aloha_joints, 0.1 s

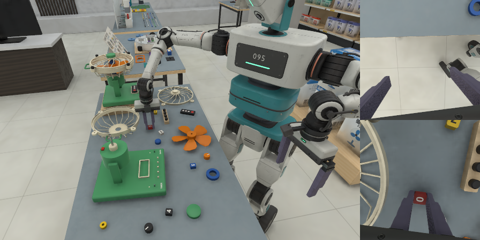R joints 92 78 -125 101 -96 57 -30, 366 -456 21, 0 0 -100, -81 59 0, 25. L joints 110 70 -109 128 95 -86 29, 350 285 207, 0 0 -100, -46 -89 0, 128. Torso joints 388. Base. Camera 916 352 756, -57 -58 -59, -70 71 -2
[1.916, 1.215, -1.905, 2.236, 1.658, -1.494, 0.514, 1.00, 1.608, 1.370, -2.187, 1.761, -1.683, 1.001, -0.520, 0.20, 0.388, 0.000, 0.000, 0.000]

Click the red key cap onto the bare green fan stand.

[1.915, 1.213, -1.906, 2.231, 1.657, -1.492, 0.511, 1.00, 1.653, 1.361, -2.142, 1.802, -1.670, 1.091, -0.481, 0.00, 0.388, 0.000, 0.000, 0.000]
